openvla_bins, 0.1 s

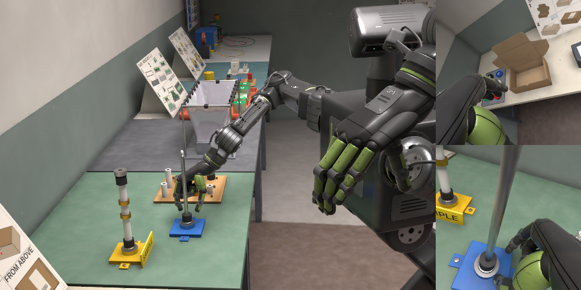R -82 177 1538, -4 100 -3, -97 -4 25, 22, tips 16 22 124, 16 72 125, 6 44 65, -10 42 58, -22 41 53. L 184 57 681, 5 94 35, 96 -14 24, 96, tips 15 12 123, 21 -106 124, 4 -106 125, -13 -107 122, -28 -104 102. Base. Camera 757, -5 -94 -35

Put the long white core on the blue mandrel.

120 120 131 127 128 128 62 128 129 128 128 128 128 128 128 129 128 128 129 128 128 129 128 128 128 128 128 128 255 128 128 128 128 128 128 128 128 128 128 128 128 128 128 128 128 128 128
